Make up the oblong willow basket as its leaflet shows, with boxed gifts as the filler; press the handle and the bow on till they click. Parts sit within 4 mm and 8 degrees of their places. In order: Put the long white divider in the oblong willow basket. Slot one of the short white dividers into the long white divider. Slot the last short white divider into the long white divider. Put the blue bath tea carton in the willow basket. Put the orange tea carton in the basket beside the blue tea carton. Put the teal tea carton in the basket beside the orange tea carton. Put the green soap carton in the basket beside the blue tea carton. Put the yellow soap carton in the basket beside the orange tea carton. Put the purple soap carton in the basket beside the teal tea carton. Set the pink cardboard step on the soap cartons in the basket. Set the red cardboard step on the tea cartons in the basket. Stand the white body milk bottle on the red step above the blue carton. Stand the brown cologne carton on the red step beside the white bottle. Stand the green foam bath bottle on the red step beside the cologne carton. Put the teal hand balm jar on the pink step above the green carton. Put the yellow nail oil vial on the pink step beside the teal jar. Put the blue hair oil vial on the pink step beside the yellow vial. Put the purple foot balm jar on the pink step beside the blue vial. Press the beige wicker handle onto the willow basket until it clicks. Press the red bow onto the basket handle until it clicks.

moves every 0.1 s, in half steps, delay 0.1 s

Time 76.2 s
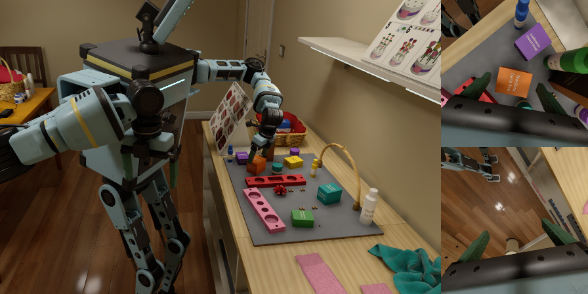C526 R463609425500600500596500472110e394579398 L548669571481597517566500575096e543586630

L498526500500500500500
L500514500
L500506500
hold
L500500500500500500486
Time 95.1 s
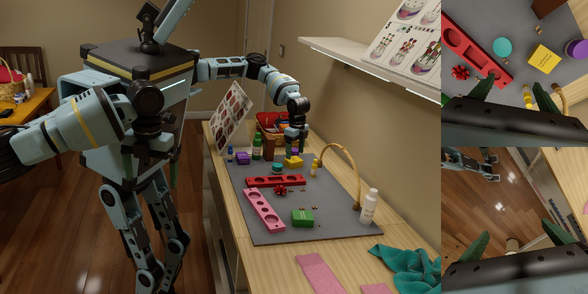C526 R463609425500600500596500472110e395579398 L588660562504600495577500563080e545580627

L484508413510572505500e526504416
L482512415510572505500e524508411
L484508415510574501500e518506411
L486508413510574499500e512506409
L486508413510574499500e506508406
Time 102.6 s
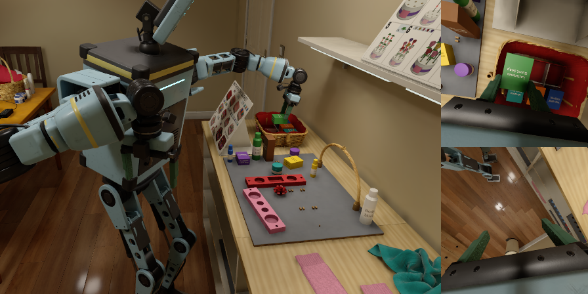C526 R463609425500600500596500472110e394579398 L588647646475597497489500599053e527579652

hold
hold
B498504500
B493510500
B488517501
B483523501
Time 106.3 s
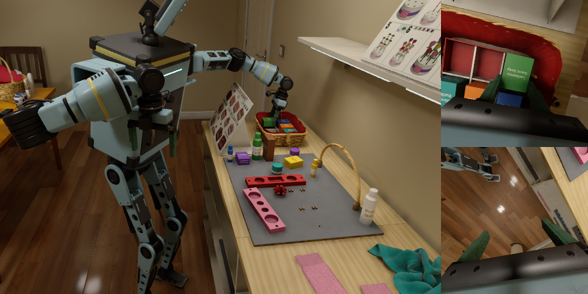C526 R458609464500600500596500473110e389579437 L582668687475597497488500599053e524585687

L500514500
L500530500
L500540500
L500536500500502500500
L500524500
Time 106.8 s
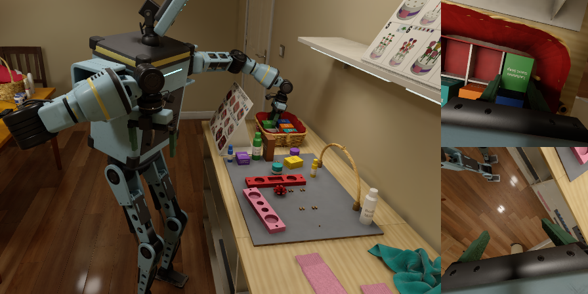C526 R458609464500600500596500473110e389579437 L582673687474597497488500599053e526588685

L500510500500500500500
hold
hold
L500502500500500500514
hold
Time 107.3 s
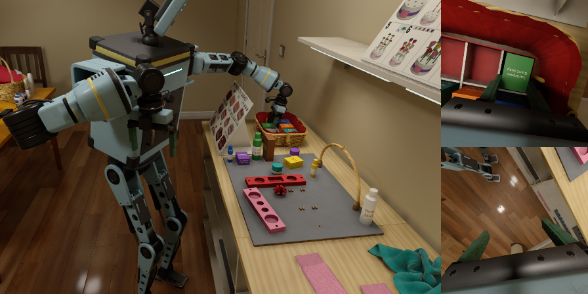C526 R458609464500600500596500473110e389579437 L582676687474597497489500599053e527590684

hold
hold
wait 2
L500478500e498484506
L500458500e493474514
L500444500e487472519
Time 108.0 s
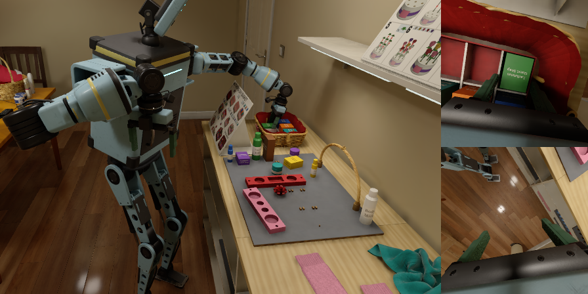C526 R458609464500600500596500473110e389579437 L582676687474597497489500599067e527589685

L500438500e485474519
L500432500
L500434494500500500512
L505452466500496498500
L511474435500494496500
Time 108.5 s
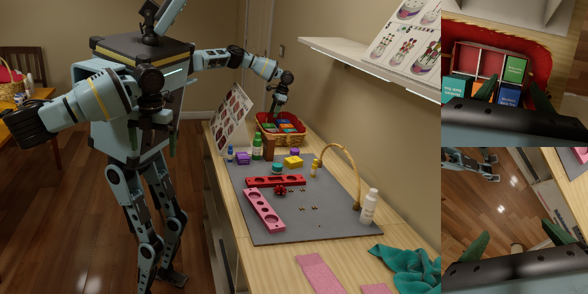C526 R458609464500600500596500473110e389579437 L582658686475597497489500599073e522582690

L515490405502492494500
L518498387503488492500
L519500379501488492500e524490470
L517502381501488492500e531488462
L517500381501488490500e535490456
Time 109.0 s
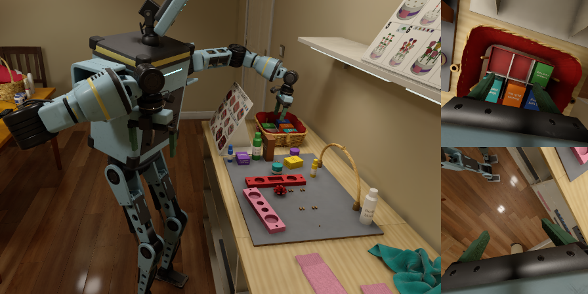C526 R458609464500600500596500473110e389579437 L586655661481598497480499598079e526579686

L517502381501488492500
L519500379501488492500
L519502381503490492500
L517502383503490490500
L517504383503488490500e534494424
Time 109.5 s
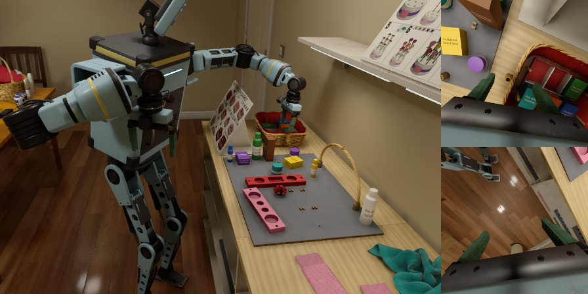C526 R458609464500600500596500473110e389579437 L591655629489599497469499595079e536578671

L517518385503488492500e532500414
L518532387503490492500e527512408
L516544393503490492500e523524405
L516544399501490492500e515528407
L509544426500492494500
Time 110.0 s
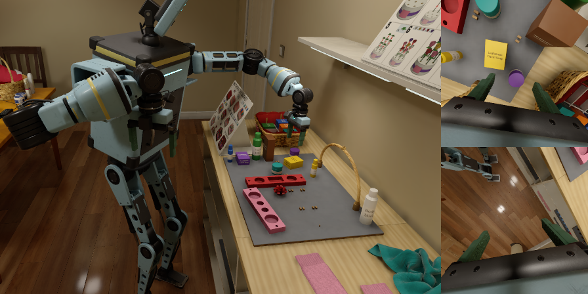C526 R458609464500600500596500473110e389579437 L596661598497600499459499591079e544580647

L508534452500496496500
L503524480500498498500
L502508494
hold
hold
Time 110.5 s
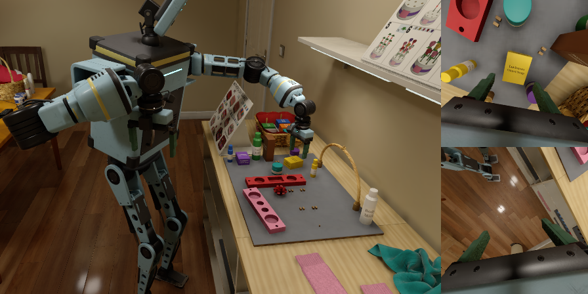C526 R458609464500600500596500473110e389579437 L597669586500600500456500590079e545586635

hold
L500516500
L500532500500500500485
L498540500
L500532500
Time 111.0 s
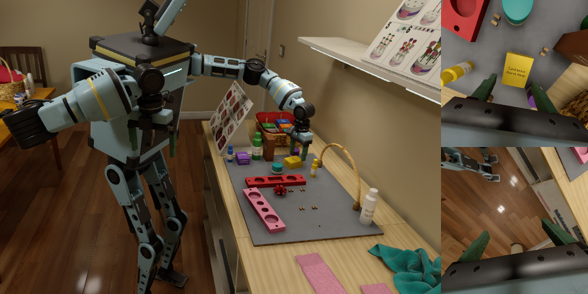C526 R458609464500600500596500473110e389579437 L597673586500600500456500590066e545588634

L500520500
hold
hold
L500500500500500500486
hold
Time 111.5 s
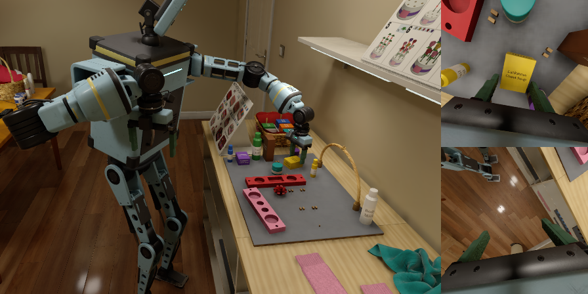C526 R458609464500600500596500473110e389579437 L597677586500600500456500590062e545591633

hold
L500500500
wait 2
L500480500
L500458500
L502436500e503456516
L498430506500502500500
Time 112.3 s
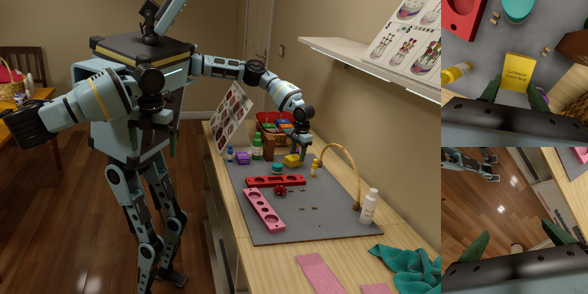C526 R458609464500600500596500473110e389579437 L598673586500600500456500590053e545588634

L496432524500504500500
L492444550500506500500
L488452579500508500500
L484458603502510500500
L484462611500512502500e471472600
